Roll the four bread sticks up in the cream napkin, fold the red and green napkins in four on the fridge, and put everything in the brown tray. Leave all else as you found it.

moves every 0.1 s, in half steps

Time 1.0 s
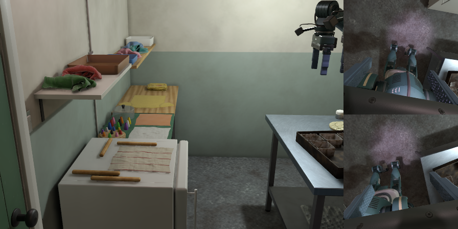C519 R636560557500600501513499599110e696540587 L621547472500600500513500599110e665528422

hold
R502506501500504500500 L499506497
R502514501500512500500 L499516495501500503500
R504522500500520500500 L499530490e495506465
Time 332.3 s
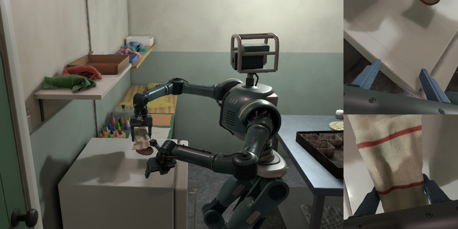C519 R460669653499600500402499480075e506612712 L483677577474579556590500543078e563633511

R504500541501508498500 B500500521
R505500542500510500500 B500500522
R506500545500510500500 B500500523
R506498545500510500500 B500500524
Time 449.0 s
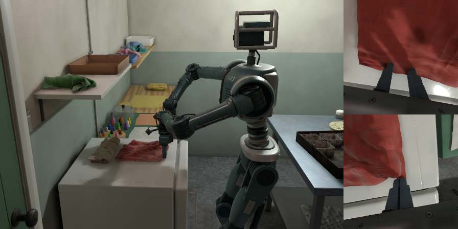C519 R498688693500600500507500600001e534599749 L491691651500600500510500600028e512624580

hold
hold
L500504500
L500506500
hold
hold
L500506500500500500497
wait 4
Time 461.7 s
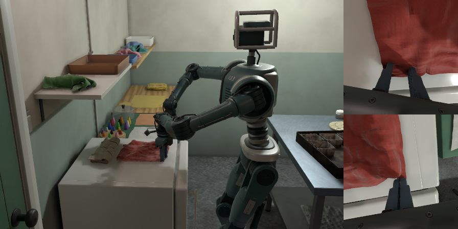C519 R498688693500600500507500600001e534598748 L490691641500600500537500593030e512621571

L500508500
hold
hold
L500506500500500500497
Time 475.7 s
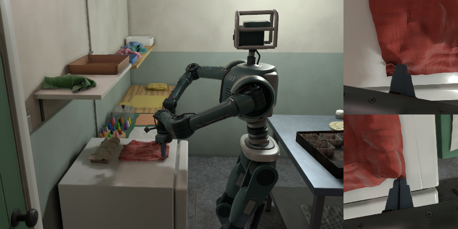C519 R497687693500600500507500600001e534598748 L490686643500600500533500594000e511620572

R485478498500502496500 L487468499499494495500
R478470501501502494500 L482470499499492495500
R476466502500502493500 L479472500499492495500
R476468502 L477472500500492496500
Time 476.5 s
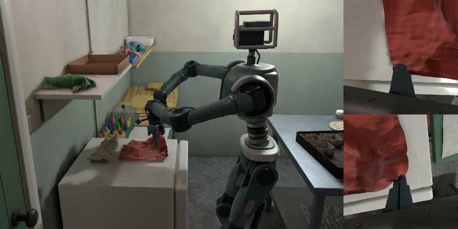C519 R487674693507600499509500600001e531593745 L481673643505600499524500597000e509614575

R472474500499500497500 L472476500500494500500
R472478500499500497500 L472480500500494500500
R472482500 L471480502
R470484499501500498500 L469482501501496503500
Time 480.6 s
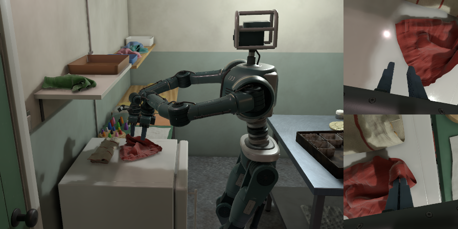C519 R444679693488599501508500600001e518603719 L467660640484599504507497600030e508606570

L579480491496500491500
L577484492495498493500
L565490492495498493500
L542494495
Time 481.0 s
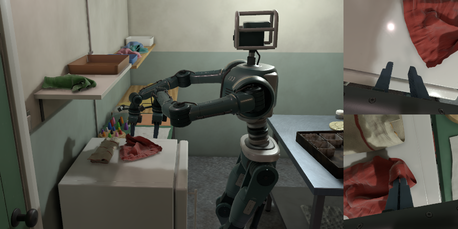C519 R444679693488599501508500600001e517602719 L482657638488599501506500600031e509605565

L523498497
L507500500499500497503
hold
hold
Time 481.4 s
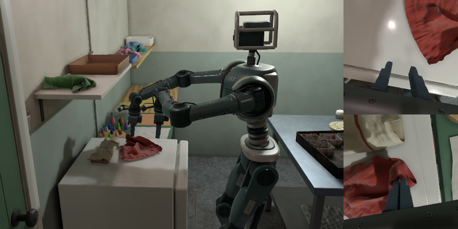C519 R444679693488599501508500600001e517602719 L483657638490599501506500600034e509605564

hold
hold
L499508509500508500500
L501516519500518500503
L501526531499528497500
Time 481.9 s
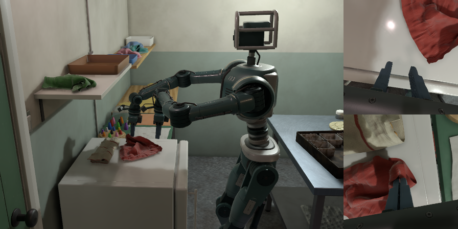C519 R444679693488599501508500600001e517602719 L483659640490599501513500599036e509606566

L501530538499532497500
L502534540499536497500
L502534540499536497504
L502534540498536499500
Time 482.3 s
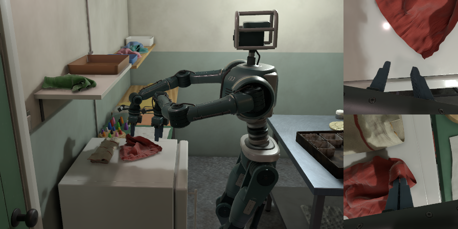C519 R444679694488599501508500600001e517602719 L484666648493600503537500593041e508609574

L502532540498536499500
L501532538499538497500e500506539
L501532538499536497503
L501524531501528498500
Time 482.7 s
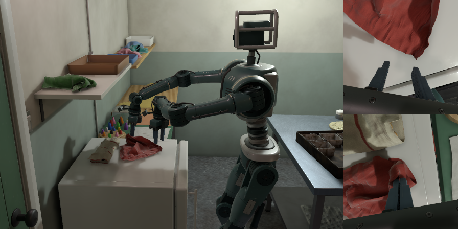C519 R444679693488599501508500600001e517602718 L484672656495600503561500579044e508611582

L501518522500520500500
L499508509
L501504503500502500500
hold
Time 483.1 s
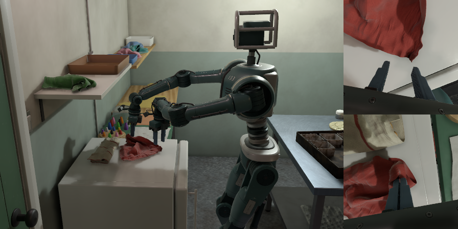C519 R444679693488599501508500600001e517602718 L484675659496600504568500573044e508612585

hold
L500506507500508500500
L498516515498516499497
L499524522497524498500
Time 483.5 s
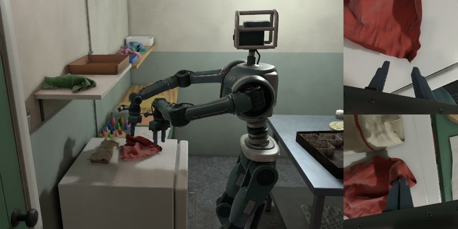C519 R444679693488599501508500600001e517602718 L484677661497600503572500569043e509613588

L496528526497530498500
L497530524497532498500
L500528521497532498500
L500526512498530499500
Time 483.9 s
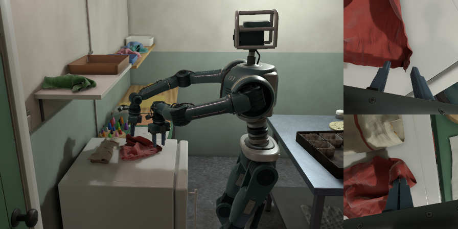C519 R444679694488599501508500600001e517602718 L484683666499600501586500551041e510616596

L499522506498524499500
L499520502498512499500
L502520501
L500520500
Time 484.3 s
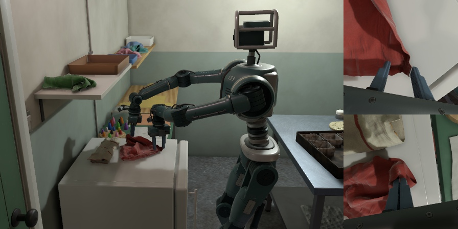C519 R444679694488599501508500600001e517602718 L484687667500600500591500541041e511618598

L500516500
L500514500
L500514500
L500510500500500500497
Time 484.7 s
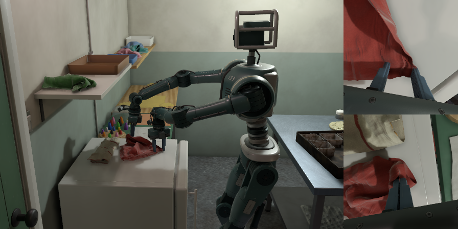C519 R444679693488599501508500600001e517602718 L484691667500600500591500541041e512619599

L500506500500500500508
hold
hold
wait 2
L501504498500500500496
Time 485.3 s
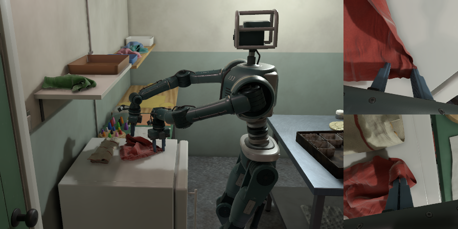C519 R444679693488599501508500600001e517602718 L484691667500600500591500541039e512619599

hold
hold
hold
L498504499500500500495
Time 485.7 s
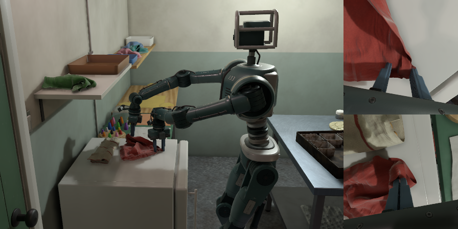C519 R444679693488599501508500600001e517602718 L484691667500600500591500541031e512620599

hold
hold
hold
L500504500500500500496
hold
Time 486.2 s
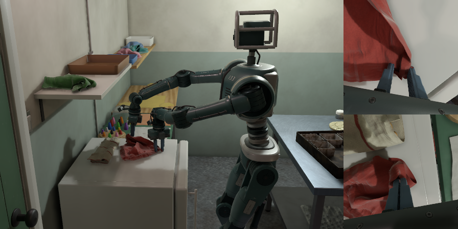C519 R444679693488599501508500600001e517602718 L484691667500600500591500541026e512620599

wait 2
L500504500500498500495
hold
L501506498500500500500
hold
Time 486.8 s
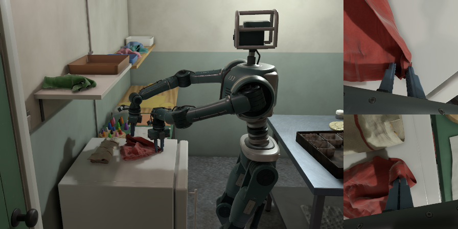C519 R444679693488599501508500600001e517602718 L484691667500600500591500541021e512620599

L500506500500500500496
hold
hold
hold
L501506498500500500495
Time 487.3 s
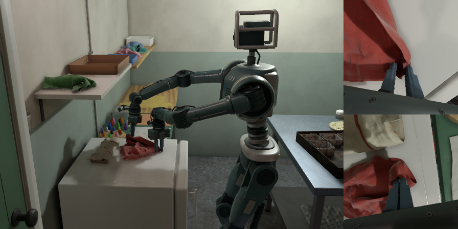C519 R444679693488599501508500600001e517602718 L484691667500600500591500541018e512620599

hold
hold
hold
L499506497498500499496
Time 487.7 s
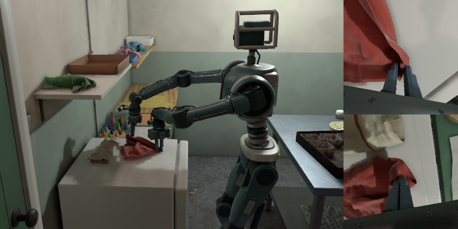C519 R444679693488599501508500600001e517602718 L484691667499600501591500541013e512620599

hold
hold
hold
L498506499500498500497
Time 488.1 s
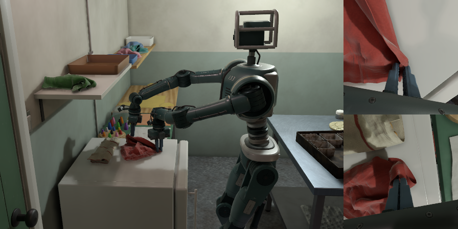C519 R444679693488599501508500600001e517602718 L484691667500600500591500541010e512620599

hold
L501506498500500500500
hold
hold
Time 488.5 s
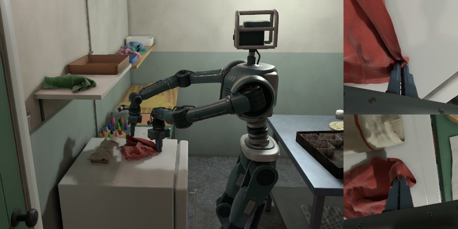C519 R444679693488599501508500600001e517602718 L483691667500600500591500541004e512620599

hold
L500500500
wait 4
L500502500500500500495
hold
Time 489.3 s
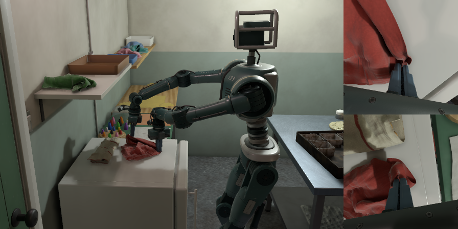C519 R444679693488599501508500600001e517602718 L483691667500600500591500541002e512620599

hold
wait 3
R510494499 L500496500500502500500
R523488500499500497500 L498490499500504500500
R537484501499500495500 L498484496500506500500
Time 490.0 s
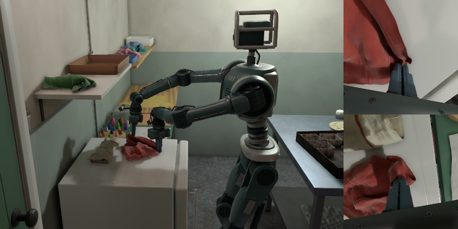C519 R447678693489599501508500600001e518601721 L483690667500600500592500540002e512619599

R544482500500500493500 L501484491500508500500
R548482501500500493500 L500488479500512500500
R550484502500500493500 L501490470500516500500
R552486503500500493500 L503492460500518500500
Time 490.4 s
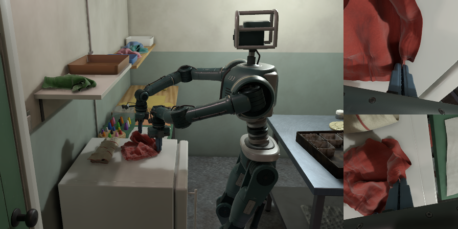C519 R457674693494600500508500600001e521597730 L484687663500600500595500532002e511618594

R552488503501500491500e513480529 L504494454500518500500
R553492501501500491500e514482527 L504496454500518500500
R550494497500500493500e513488526 L507498460500516500500
R550500497499500495500e514494527 L508500470498514499500
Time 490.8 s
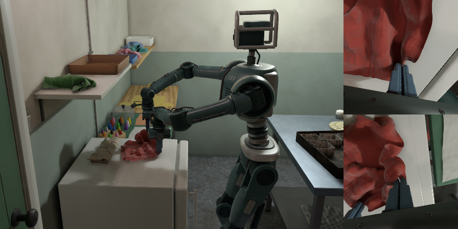C519 R468672693499600500508500600001e524593736 L485686653499600500598501519002e510617583

R548504498e514496527 L509500477498512499500
R549510496e515496525 L509500480500512500500
R549514496e513500521 L509500480500510500500
R547518495e513504521 L510500483501510498500
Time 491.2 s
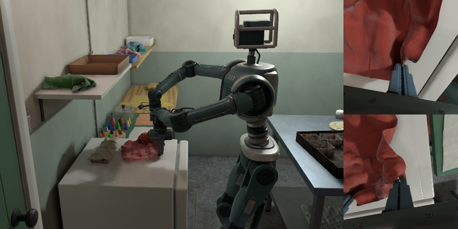C519 R479674693500600500508500600001e528593741 L487686648499600500599501511002e510616578

R548520493e512504519 L511500485501512498500
R550520494e511502516 L513500486500512500500
R548520493 L514500488500510500500
R547520495 L516500489500508500500
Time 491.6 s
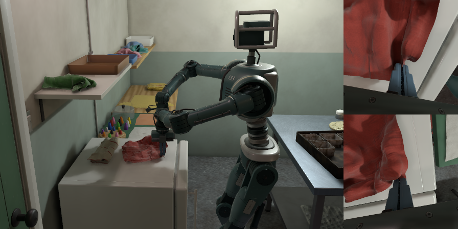C519 R489678691500600500508500600001e531593745 L489686646500600501600500502002e510616574

R547518495 L516502489498506499500
R548516493 L519502488498506499500
R548516493 L522502490500506500500
R548518493 L522502490500504500500
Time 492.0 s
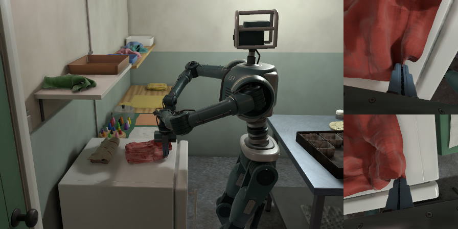C519 R499682690500600500508500600001e533595748 L493686643500600500600500498002e510616571

R548518493e506506506 L524504491500504500500
R546518492e504504505 L526504492500506500500
R543516493e506508506 L526504492
R535514495e504506505 L523504493500504500500
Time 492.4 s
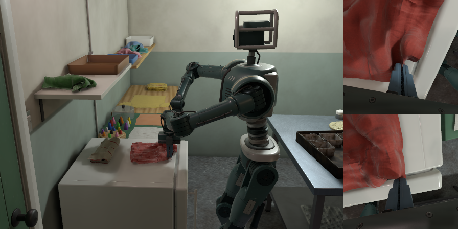C519 R509686688500600500508500600001e534597749 L499687641500600500600500495002e511617568

R525510496 L516502496
hold
R504502500
L500500500
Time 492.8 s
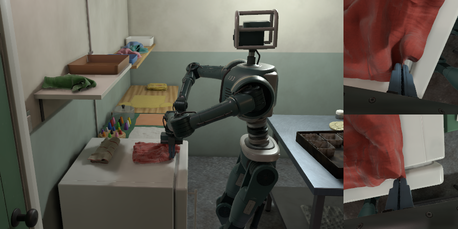C519 R513687688500600500508500600001e535597750 L501688641500600500600500493002e511617567

hold
R498498499
R497492498499500497500 L499494497501500498500
R493486496 L496488495500500496500
R488478493500498496500 L492480490499498495500
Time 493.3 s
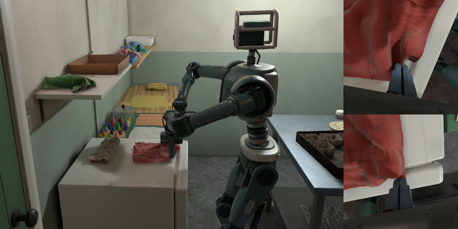C519 R512686687502600500508500600001e534597749 L500686640501600500600499493002e511617567

R484472491500496493500 L490476489499498495500
R483470490500496493500 L488474488500498493500e496478491
R482472492500496493500 L487476490500498493500e496480495
R478474494 L486476492
